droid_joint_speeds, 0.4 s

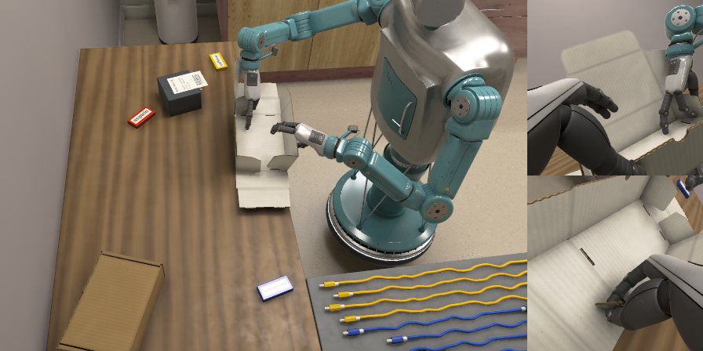R joints 63 33 -40 92 65 -91 -43, 563 -204 803, 7 -27 -96, 20 95 -25, 38, tips 11 46 122, 18 58 121, 0 141 110. L joints 25 20 -24 124 36 -43 13, 522 30 873, 35 -62 -70, -71 30 -63, 82, tips 15 2 124, 22 -95 125, 4 -96 126. Torso joints 188. Base. Camera 976 913 1940, -25 -57 -79, -94 33 6

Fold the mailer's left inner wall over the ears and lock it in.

[0.00, 0.00, 0.00, -0.01, 0.00, 0.00, 0.00, 0.76, 0.000, 0.000, 0.000, 0.000, 0.000, 0.000, 0.000, 0.000, 0.000, -0.02, 0.39, 0.04, 0.13, 0.45, 0.12, -0.26, 0.15, 0.000, 0.000, 0.000, 0.000, 0.000, 0.000, 0.000, 0.000, 0.000, 0.001, 0.000, 0.000, 0.000]
